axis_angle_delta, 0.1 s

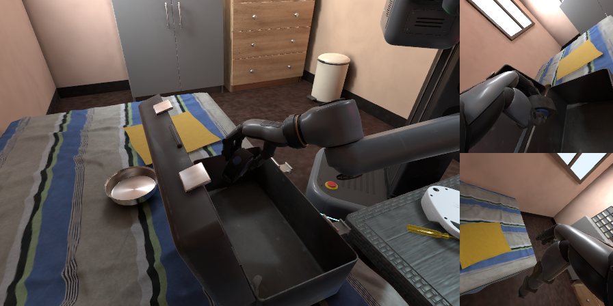R 606 3 482, 0 0 -100, 100 0 0, 96, tips 17 -13 122, 29 106 124, 6 107 125, -18 107 121. L 375 520 197, 41 9 -91, -90 17 -39, 27, tips 17 -22 124, 25 -65 125, 6 -67 124, -15 -68 121. Camera 217 972 543, 32 -76 -57, -92 -39 0

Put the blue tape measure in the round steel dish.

right position: 0.0 0.0 0.0; rotation: 0.74 -0.23 0.63 0.1
left position: 2.7 -2.7 0.3; rotation: -0.15 -0.23 0.96 3.6; gripper: 1.2; thumb: 0.0 -2.1 -0.5; index: -0.1 1.2 -0.4; middle: 0.0 0.6 -0.2; ring: 0.0 0.2 0.0
